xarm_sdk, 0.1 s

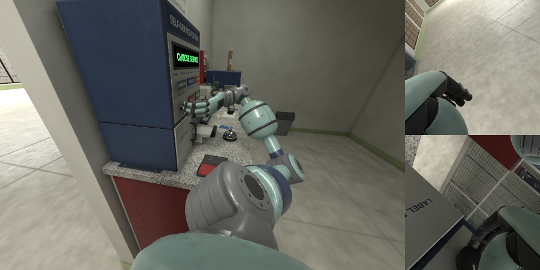R 220 -571 1169, 100 0 0, 0 98 -20, 34, tips 15 27 124, 21 77 125, 4 76 125, -12 71 122. L 379 -57 1294, 0 0 -100, -100 0 0, 96, tips 15 12 123, 21 -106 124, 4 -106 125, -13 -107 122. Camera 66 -89 1308, 18 -87 -46, -98 -21 1
right.set_servo_cartesian([219.9, -570.6, 1168.7, -90.4, 78.5, -90.4])
right.set_gripper_position(305)
right.move_thumb(14.8, 27.3, 123.7)
right.move_index(21.1, 77.2, 125.3)
right.move_middle(4.1, 76.5, 125.3)
right.move_ring(-12.3, 71.3, 121.7)
left.set_servo_cartesian([379.4, -56.8, 1294.4, -180.0, 0.1, -90.0])
left.set_gripper_position(850)
left.move_thumb(15.0, 12.0, 123.1)
left.move_index(21.1, -105.6, 124.2)
left.move_middle(4.0, -106.2, 125.3)
left.move_ring(-12.5, -106.9, 121.5)

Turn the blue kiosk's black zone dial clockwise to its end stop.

right.set_servo_cartesian([220.5, -571.6, 1168.1, -90.1, 85.1, -90.1])
right.set_gripper_position(173)
right.move_thumb(17.3, 50.7, 116.0)
right.move_index(20.1, 59.3, 121.4)
right.move_middle(4.7, 67.3, 123.0)
right.move_ring(-12.3, 71.9, 121.7)
left.set_servo_cartesian([379.6, -57.0, 1294.2, -180.0, 0.1, -90.0])
